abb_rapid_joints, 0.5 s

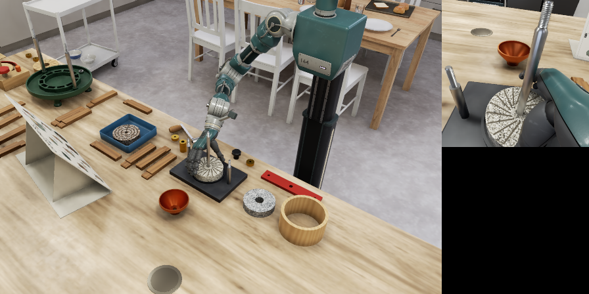R joints 9 37 -27 110 22 -47 59, 539 -114 51, 21 48 -85, 97 -21 12, 96, tips -1 -24 116, 23 120 117, 4 122 122, -14 120 117, -33 115 94. Torso joints 848. Base. Camera 1364 598 1020, -61 -49 -63, -64 77 2
MoveAbsJ [8.7,36.7,-26.8,109.9,21.6,-47.5,59.1], vmax, fine, tool0;
g_MoveTo 96.0;
Set_thumb [-0.8,-23.8,115.6];
Set_index [22.6,120.0,117.3];
Set_middle [3.9,122.1,122.0];
Set_ring [-14.4,119.6,116.6];
Set_little [-33.4,115.1,94.3];
Set_torso [848.4];
Set_base [0.0,0.0,0.0];

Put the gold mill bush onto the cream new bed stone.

MoveAbsJ [14.6,39.6,-23.9,119.4,27.4,-60.4,61.0], vmax, fine, tool0;
Set_thumb [-0.8,-25.7,114.7];
Set_index [22.6,120.5,117.8];
Set_middle [4.0,122.3,122.0];
Set_ring [-14.7,119.2,116.6];
Set_little [-33.4,115.5,94.2];
Set_base [-0.1,0.0,0.0];
